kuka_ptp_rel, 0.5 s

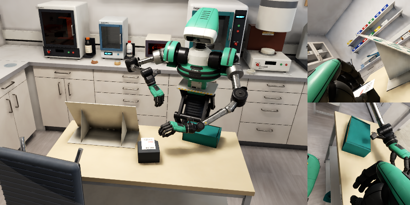R joints 42 66 -41 123 90 -76 -21, 361 -178 1013, -13 -11 -99, 33 93 -14, 14, tips 15 32 125, 21 61 126, 4 61 126, -13 62 122, -28 63 109. L joints 61 26 -85 65 20 25 44, 600 -53 943, 39 -66 -64, -33 55 -77, 21, tips 16 -31 123, 21 -66 125, 4 -67 125, -12 -68 121, -27 -70 109. Torso joints 333. Base. Camera 1871 378 1818, -83 -32 -45, -37 93 3

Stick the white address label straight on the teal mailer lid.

R: PTP_REL {A1 -0.04, A2 0.06, A3 0.02, A4 -0.02, A5 0.05, A6 0.04, A7 -0.07}
R: GRIP(13.3)
L: PTP_REL {A1 0.85, A2 -12.44, A3 -1.57, A4 -17.48, A5 -1.16, A6 5.77, A7 1.70}
L: GRIP(25.3)
L: SET_thumb({thumb_x -1.0, thumb_y 4.7, thumb_z 0.9})
L: SET_index({index_x 0.0, index_y -0.8, index_z 1.0})
L: SET_middle({middle_x 0.0, middle_y 0.6, middle_z 0.5})
